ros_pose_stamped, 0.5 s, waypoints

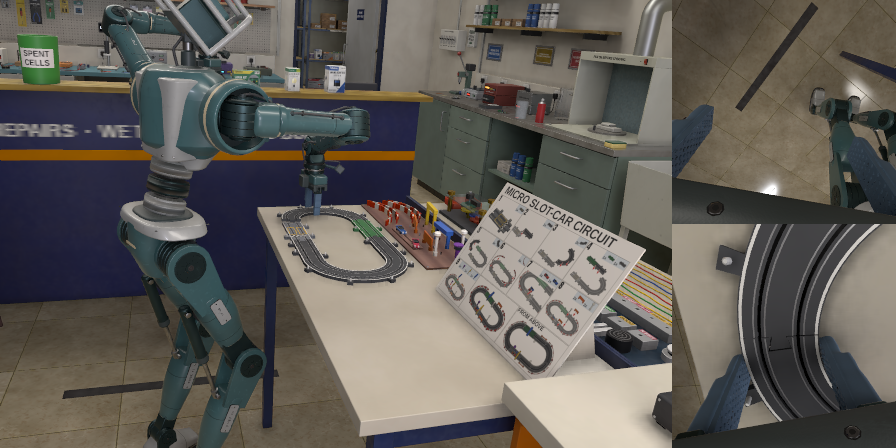R 438 -37 8, -1 -1 -100, -25 -97 1, 57. L 326 445 320, 0 0 -100, 0 -100 0, 110. Base. Camera -694 -1444 581, 62 71 -33, 76 -64 6
right_pose: {position: {x: 0.4378, y: -0.0369, z: 0.0084}, orientation: {x: 0.992, y: -0.127, z: -0.002, w: 0.005}}
right_gripper: {position: 0.0571}
left_pose: {position: {x: 0.3262, y: 0.4454, z: 0.3197}, orientation: {x: 1.000, y: 0.001, z: 0.001, w: 0.000}}
left_gripper: {position: 0.1100}
base: {forward: 0.0000, left: 0.0000, turn_left: 0.000}

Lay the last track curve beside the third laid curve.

right_pose: {position: {x: 0.4371, y: -0.0374, z: 0.0093}, orientation: {x: 0.992, y: -0.129, z: -0.002, w: 0.001}}
right_gripper: {position: 0.0687}
left_pose: {position: {x: 0.3264, y: 0.4454, z: 0.3196}, orientation: {x: 1.000, y: 0.001, z: 0.001, w: 0.000}}
